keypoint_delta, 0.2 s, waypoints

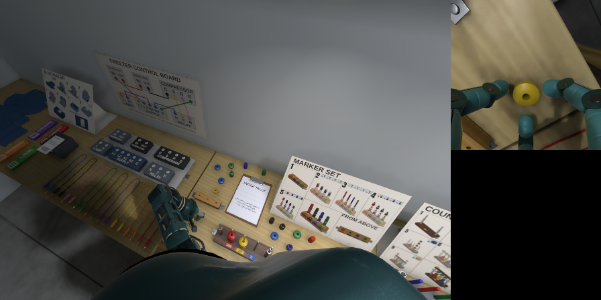R -158 876 299, 1 100 0, -100 1 3, 45, tips 0 -31 153, 27 15 153, -27 15 153. Base. Head -35 52. Camera 1687, 0 79 62, 100 0 0

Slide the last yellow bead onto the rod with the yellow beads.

R499514500495500500504500500t500503500i497498500m503498500 B500500500 E500500
